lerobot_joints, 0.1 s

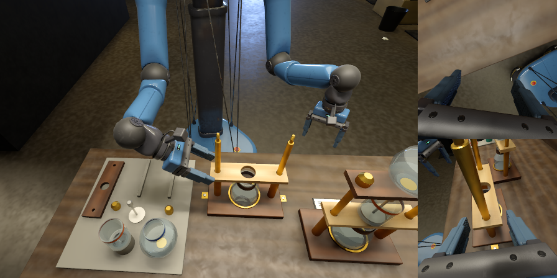R joints 8 29 76 55 -95 104, 639 -113 156, 18 80 -57, 98 -22 0, 69. L joints 11 15 101 1 -111 124, 521 300 79, 9 0 -100, -71 -70 -6, 94. Torso joints 621. Base. Camera 983 -155 648, -67 9 -74, 15 99 -2
{"right_j1.pos": 8.4, "right_j2.pos": 29.1, "right_j3.pos": 75.7, "right_j4.pos": 55.3, "right_j5.pos": -95.1, "right_j6.pos": 104.5, "right_grip.pos": 73, "left_j1.pos": 11.4, "left_j2.pos": 14.6, "left_j3.pos": 101.3, "left_j4.pos": 1.2, "left_j5.pos": -110.8, "left_j6.pos": 123.6, "left_grip.pos": 100, "t1.pos": 621.2, "forward.pos": 0.0, "left.pos": 0.0, "turn_left.pos": 0.0}

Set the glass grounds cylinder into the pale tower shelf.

{"right_j1.pos": 12.8, "right_j2.pos": 29.5, "right_j3.pos": 75.6, "right_j4.pos": 56.3, "right_j5.pos": -94.9, "right_j6.pos": 104.9, "right_grip.pos": 76, "left_j1.pos": 11.4, "left_j2.pos": 14.7, "left_j3.pos": 101.2, "left_j4.pos": 1.2, "left_j5.pos": -110.8, "left_j6.pos": 123.6, "left_grip.pos": 100, "t1.pos": 621.2, "forward.pos": -0.1, "left.pos": 0.1, "turn_left.pos": 0.0}
